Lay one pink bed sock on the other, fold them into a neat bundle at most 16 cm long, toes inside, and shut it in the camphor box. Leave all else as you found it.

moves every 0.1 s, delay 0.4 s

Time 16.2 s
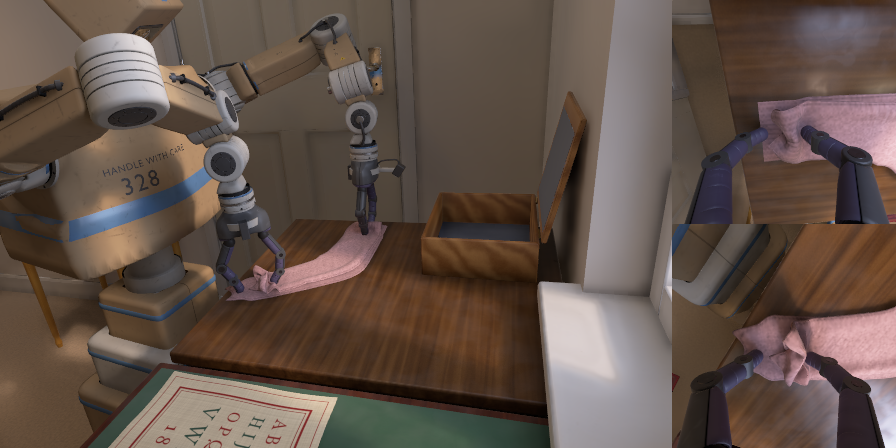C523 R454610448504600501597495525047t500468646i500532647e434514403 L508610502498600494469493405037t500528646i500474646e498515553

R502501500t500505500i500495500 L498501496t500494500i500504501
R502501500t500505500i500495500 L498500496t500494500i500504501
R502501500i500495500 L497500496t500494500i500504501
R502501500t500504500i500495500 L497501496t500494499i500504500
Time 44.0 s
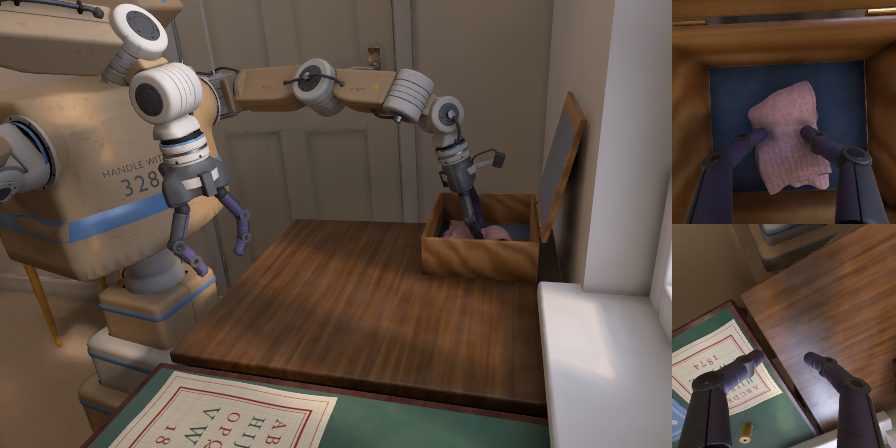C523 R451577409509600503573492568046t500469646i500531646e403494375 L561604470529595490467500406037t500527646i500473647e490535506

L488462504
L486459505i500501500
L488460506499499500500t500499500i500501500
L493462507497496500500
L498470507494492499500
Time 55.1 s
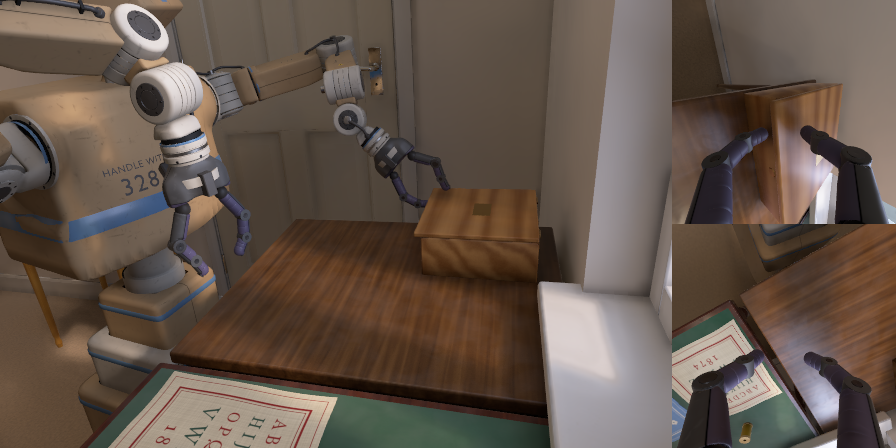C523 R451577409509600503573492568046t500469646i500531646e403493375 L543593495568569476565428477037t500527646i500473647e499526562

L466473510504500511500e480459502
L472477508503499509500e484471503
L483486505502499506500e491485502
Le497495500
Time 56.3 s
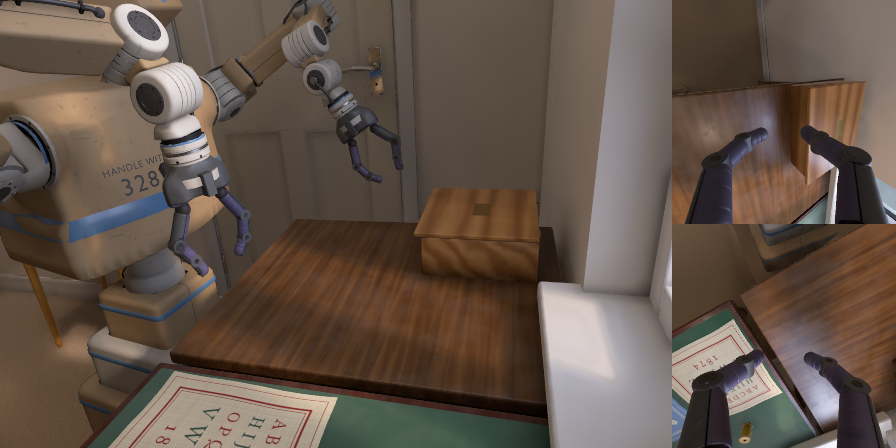C523 R451577409509600503573492568046t500469646i500531646e403494375 L521580503550585483580447473037t500527646i500473647e489501563

hold
hold
hold
hold
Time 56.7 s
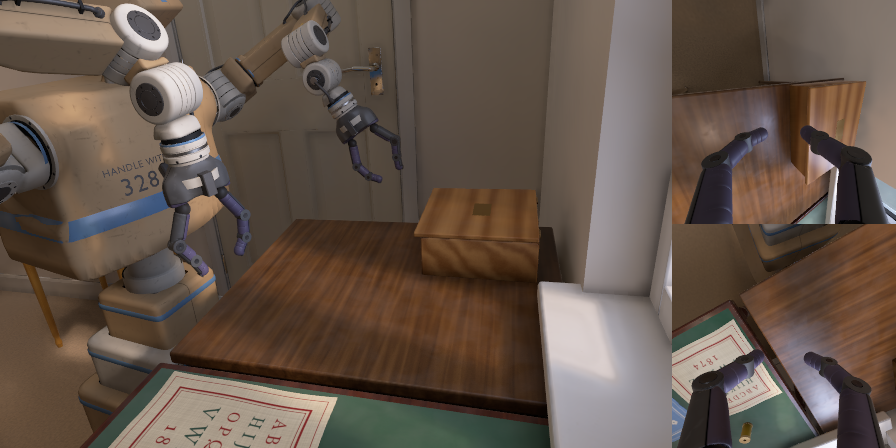C523 R451577409509600503573492568046t500469646i500531646e403494375 L521580503550585483580447473037t500527646i500473647e489501563

hold
hold
hold
hold
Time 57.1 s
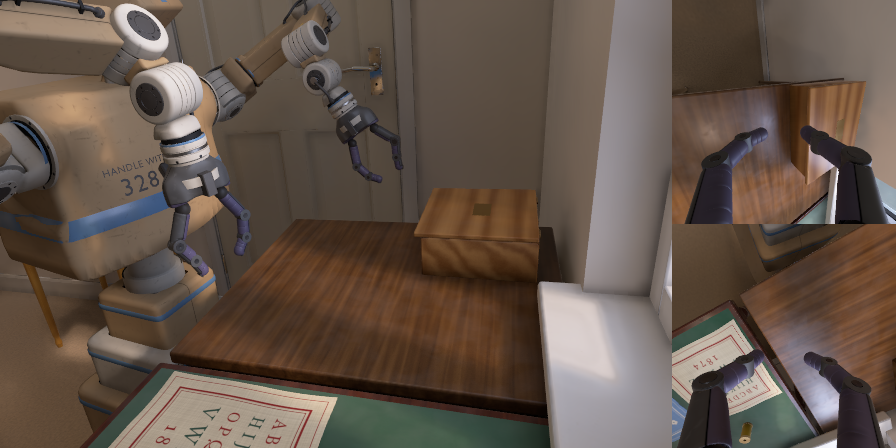C523 R451577409509600503573492568046t500469646i500531646e403494375 L521580503550585483580447473037t500527646i500473647e489501563

done
